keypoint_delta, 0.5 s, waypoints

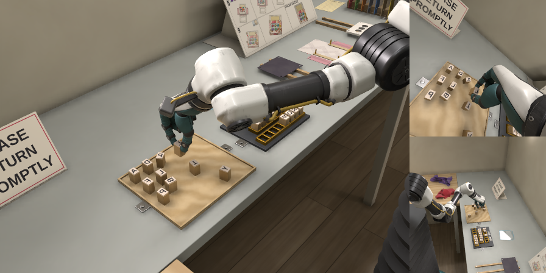R -71 529 676, -1 100 0, -70 0 71, 6, tips 15 32 124, 16 62 125, 7 43 68, -10 40 61, -21 40 55. Base. Camera 604, -2 60 80, 100 3 0

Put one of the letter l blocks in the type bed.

R590498596497501503505501495t501511496i502489496m500500496r500501497l500501497 B500500500
